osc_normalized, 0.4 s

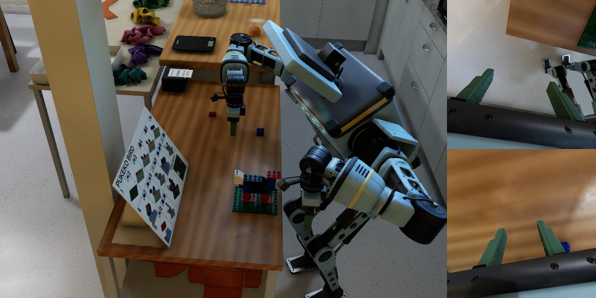R 382 -254 78, 0 0 -100, -42 -91 0, 52. L 380 350 174, 0 0 -100, -42 -91 0, 89. Base. Camera 937 1139 1164, -27 -73 -62, -94 33 1

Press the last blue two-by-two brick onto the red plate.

[-0.001, -0.139, -0.044, -0.006, -0.004, 0.000, 0.06, 0.000, 0.000, 0.000, 0.000, 0.000, 0.000, -0.62, 0.000, 0.000, 0.000]
